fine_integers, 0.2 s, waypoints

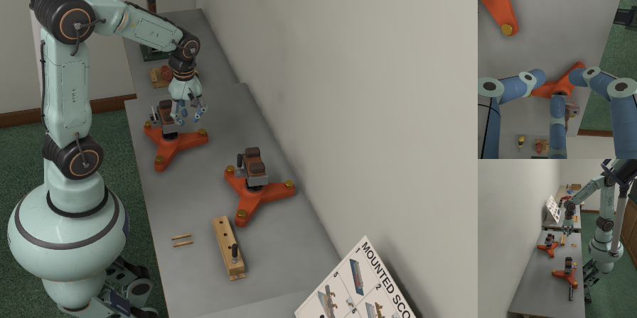R 302 134 293, 0 2 -100, -91 41 1, 29, tips 0 -23 146, 20 11 147, -19 11 146. Base. Camera 97 -1091 1237, 21 71 -67, 96 -28 1
30240,13391,29337,-16953,26342,240,2891,0,-2272,14639,1959,1091,14659,-1913,1129,14641,0,0,0

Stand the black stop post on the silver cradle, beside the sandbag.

32255,2394,27337,-14311,27916,-11,3027,0,-2323,14640,2032,1161,14668,-1997,1176,14668,-46,28,-1
